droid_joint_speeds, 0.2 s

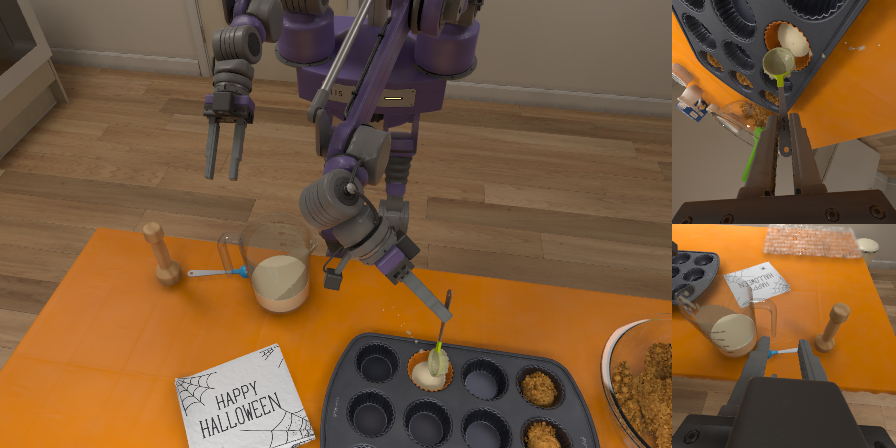R joints 6 16 147 15 32 -14, 541 -205 177, 82 5 -58, 2 -100 -5, 32. L joints -13 67 105 -50 85 138, 727 189 120, 20 72 -66, -80 -27 -54, 12. Torso joints 325. Camera 1175 108 756, -68 -12 -72, -17 99 0

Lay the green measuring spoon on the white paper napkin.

[0.00, 0.01, 0.01, 0.01, 0.00, -0.01, 0.60, 0.31, -0.51, -0.03, 0.89, -0.46, -0.10, 0.90, 0.000]
